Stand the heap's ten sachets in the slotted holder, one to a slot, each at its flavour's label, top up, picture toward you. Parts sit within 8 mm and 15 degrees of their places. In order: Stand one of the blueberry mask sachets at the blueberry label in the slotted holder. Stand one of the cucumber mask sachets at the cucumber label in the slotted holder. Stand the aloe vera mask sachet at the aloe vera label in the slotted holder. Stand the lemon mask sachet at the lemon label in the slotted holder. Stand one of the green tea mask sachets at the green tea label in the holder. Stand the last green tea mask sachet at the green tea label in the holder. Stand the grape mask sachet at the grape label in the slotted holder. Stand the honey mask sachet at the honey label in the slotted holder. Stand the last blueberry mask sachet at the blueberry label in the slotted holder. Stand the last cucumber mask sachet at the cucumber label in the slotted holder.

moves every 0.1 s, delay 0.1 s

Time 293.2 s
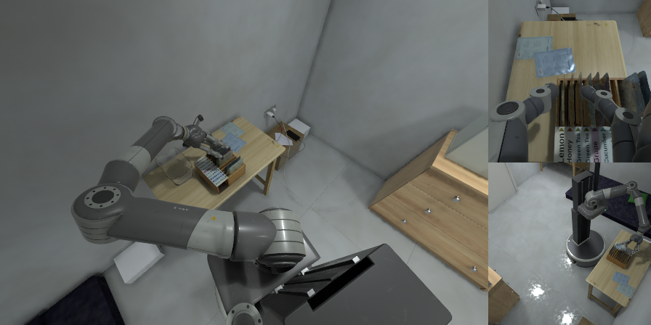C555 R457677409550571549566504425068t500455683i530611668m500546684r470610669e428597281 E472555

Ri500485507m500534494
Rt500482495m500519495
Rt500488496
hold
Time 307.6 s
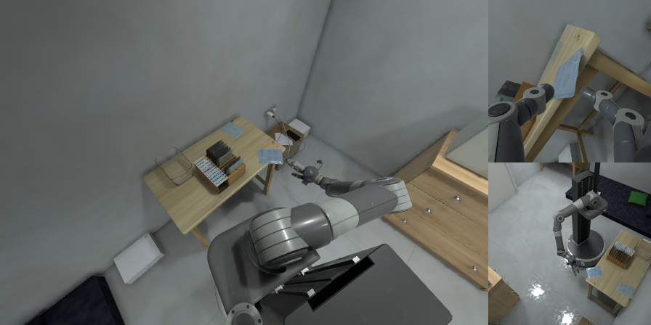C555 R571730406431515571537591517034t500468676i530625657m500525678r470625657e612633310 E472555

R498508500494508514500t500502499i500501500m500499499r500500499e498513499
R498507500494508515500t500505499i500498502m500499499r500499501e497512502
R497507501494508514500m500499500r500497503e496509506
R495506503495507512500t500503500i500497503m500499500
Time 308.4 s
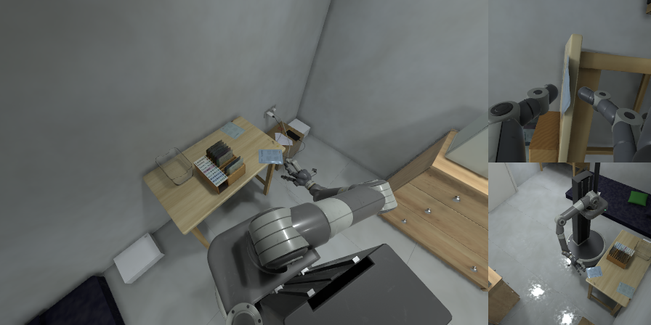C555 R566734412443504582506600499029t500471676i530623658m500523677r470622659e608642313 E472555

R485500517499502503500t500501500
R485500517499502503500
R488500514499502502500
hold
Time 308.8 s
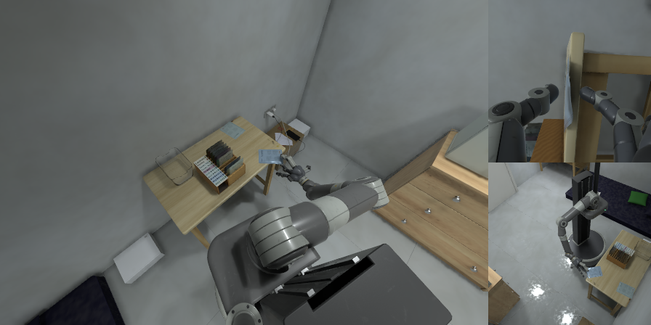C555 R560734419445503583502600497030t500472676i530625657m500525678r470624657e606644317 E472555

hold
hold
Rt500505500m500495500
hold
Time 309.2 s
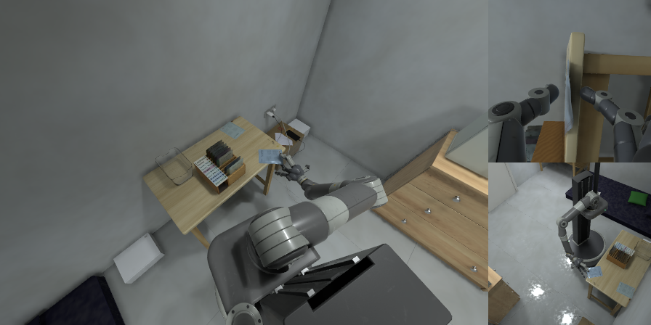C555 R560734419445503584502600497029t500473676i530625657m500525678r470624657e606644317 E472555

Rm500495500
Rt500505500m500495500
Rt500505500m500495500
Rm500495500
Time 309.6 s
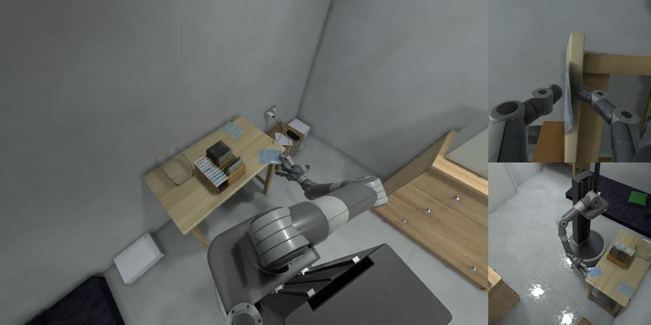C555 R560734419445503584502600497016t500479676i530625657m500518678r470624657e606644317 E472555

Rt500504500m500495500
Rt500504500m500495500
Rt500504500m500495500
Rt500504500m500495500
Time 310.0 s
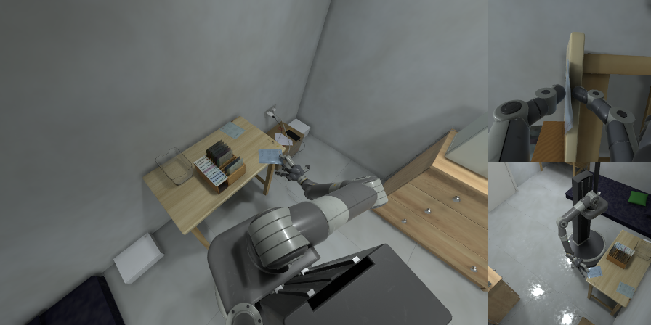C555 R560734419445503584502600497006t500483676i530625657m500513678r470624657e606644317 E472555

Rt500504500m500495500
Rt500504500m500495500
Rt500504500m500494500
Rt500505500m500493499
Rt500506500
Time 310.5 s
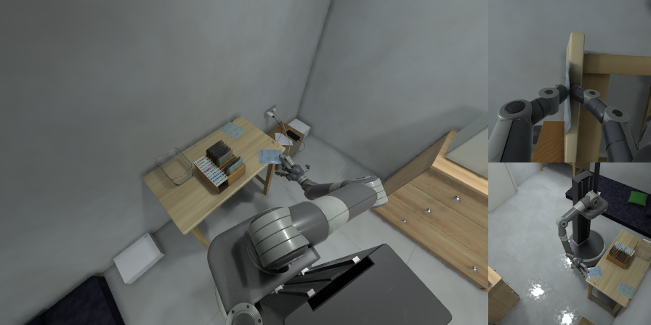C555 R560734419445503584502600497000t500486676i530625657m500510680r470624657e606644317 E472555

Rt500504499i500498502m500493497r500499501
Rt500504498i500495504m500491496r500497503
Rt500505498i500493506m500490496r500496503
R499497500499500499500
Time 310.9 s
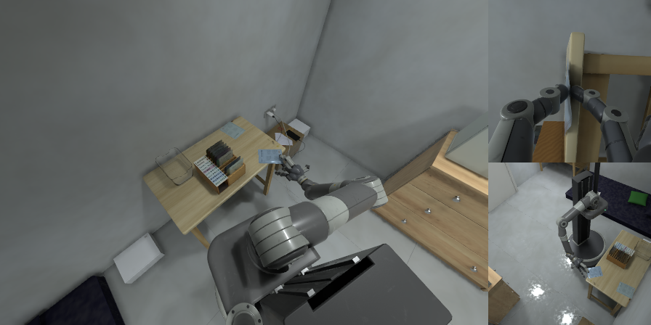C555 R560734419445503584502600497001t500486677i530622659m500510680r470623658e606644317 E472555

R499492501497500497500t500505498i500496503r500498502
R500487501495500495500
R500483500493499493500
R500479500491499492500
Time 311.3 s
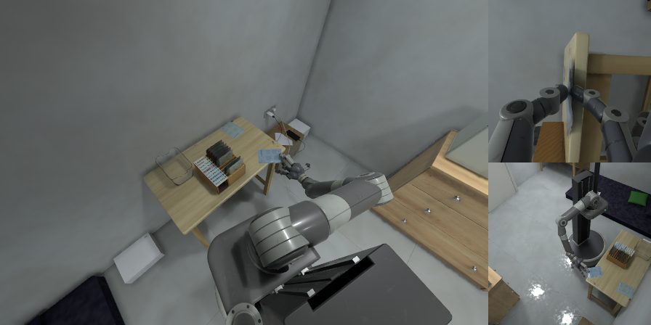C555 R559731419446511583507599492001t500486677i530617663m500510680r470618663e608632318 E472555

R499475501488498491500
R497474501486498490500m500491496
R496475501485497489500i500501500e485434515
R496476501485496489500e478436517
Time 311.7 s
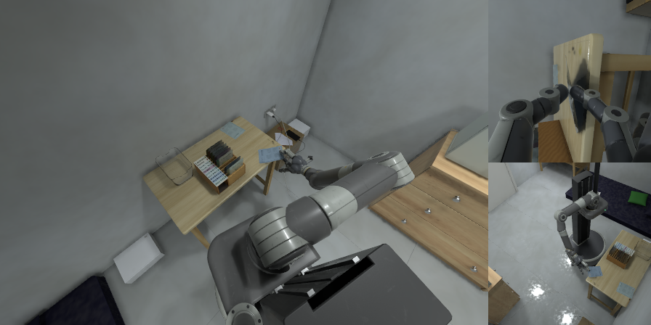C555 R559721419447534578522594474002t500486677i530617663m500511681r470619662e605605324 E472555

R496475502485496489500e471439519
R494475502486496489500i500502498e464440519
R492476502486496488500e458444519
R491475503486497487500
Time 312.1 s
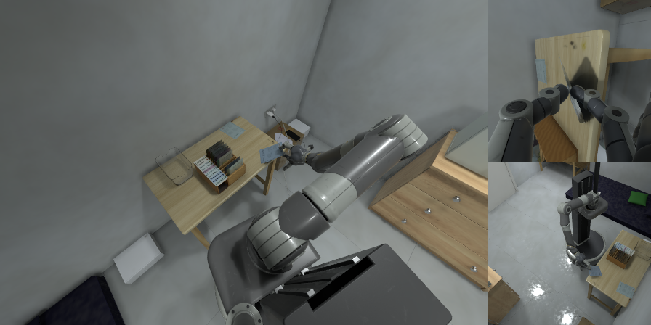C555 R557710419451558565539581456001t500486677i530618663m500511681r470619662e590579331 E472555

R490474503487497487500
R489473503488497486500
R488473503489498485500
R487473503491499485500
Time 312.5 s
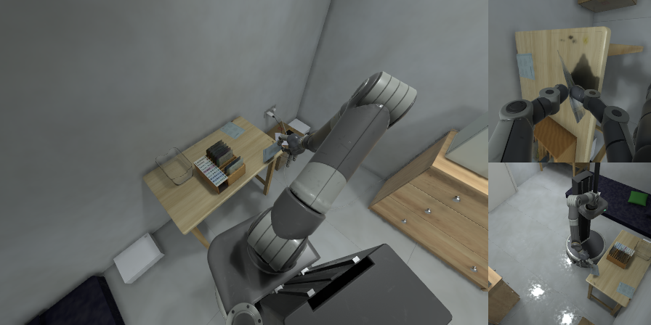C555 R553699420463578550555562445001t500486677i530616664m500511680r470619662e566558336 E472555

R487475502493499485500e447469500
R487477502495500486500
R488479502496501488500m500491497
R488481502497501489500
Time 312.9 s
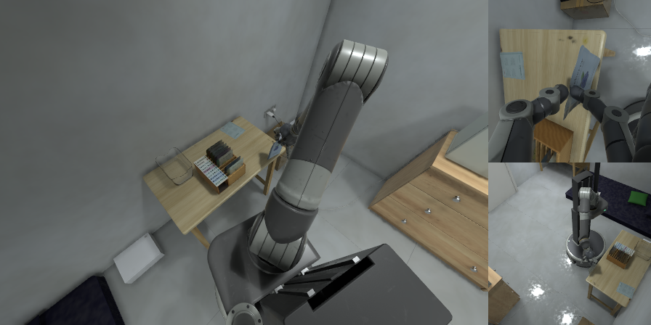C555 R548689420481588543567544440000t500486677i530616664m500510680r470619662e544546335 E472555

R489482502498501489500
R490483501498501489500
R490485501499501490500
R489486501499501491500
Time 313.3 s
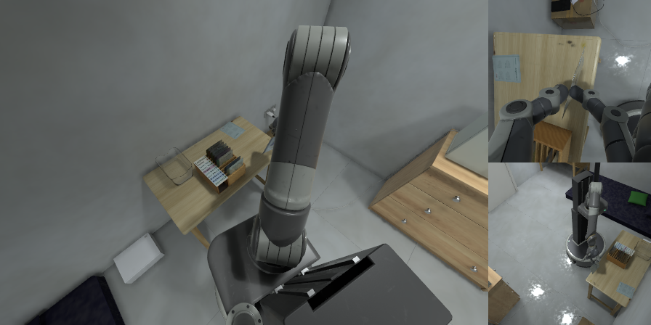C555 R544681421496591541572532438000t500486677i530616664m500509680r470619662e526541332 E472555

R490486501500502491500
R490486501500502491500
R489486500501502491500
R488485501501502490500e461499489
